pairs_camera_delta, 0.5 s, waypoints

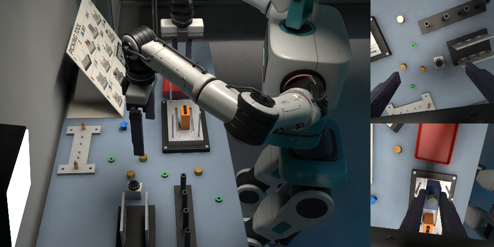R -12 -184 1448, -2 75 66, 100 -2 5, 27. L -103 22 1121, -2 76 65, -14 65 -75, 128. Base. Camera 981, 2 -76 -65

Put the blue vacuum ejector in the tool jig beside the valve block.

R: position x=+8 y=+83 z=-14 rotation rx=-0.4 ry=+0.2 rz=+0.1 grip=-27 | L: position x=+0 y=+0 z=+0 rotation rx=+0.1 ry=+0.0 rz=+0.0 | base forward=+0 left=+0 turn_left=+0.0
